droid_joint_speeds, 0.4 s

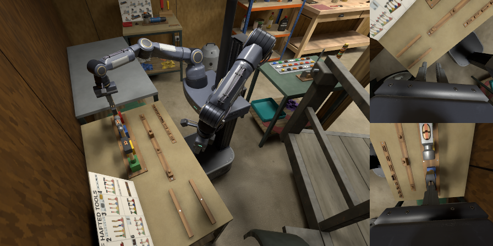R joints -4 70 45 33 -60 94 -63, 657 -81 1060, 0 0 -100, 100 0 0, 0. L joints 37 7 6 101 -9 60 -74, 374 427 1085, 12 -12 -99, -71 -71 0, 23. Torso joints 593. Base. Camera 622 800 1746, -30 -60 -74, -89 45 -1

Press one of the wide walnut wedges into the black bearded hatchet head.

[0.02, 0.02, -0.01, 0.02, 0.00, -0.04, 0.01, 1.00, 0.00, 0.01, 0.00, -0.01, 0.00, 0.00, 0.01, 0.79, -0.001, 0.000, 0.000, 0.000]
